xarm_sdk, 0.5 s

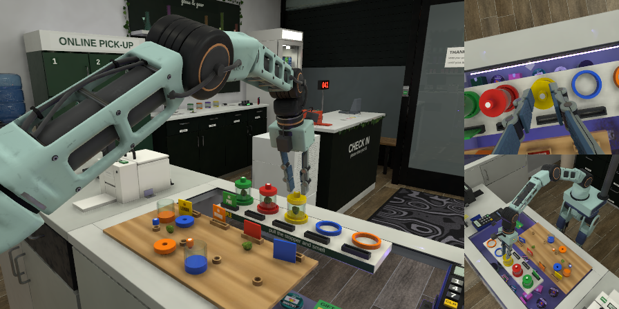R 764 59 126, 29 2 -96, 9 -100 0, 29. Base. Camera 53 -353 420, 72 65 -25, 67 -74 -1
arm.set_servo_cartesian([764.4, 59.3, 126.1, 179.8, -16.9, 5.1])
arm.set_gripper_position(179)
base.move(0.0, 0.0, 0.0)

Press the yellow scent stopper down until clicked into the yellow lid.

arm.set_servo_cartesian([764.4, 59.3, 117.4, 179.8, -17.0, 5.2])
arm.set_gripper_position(49)
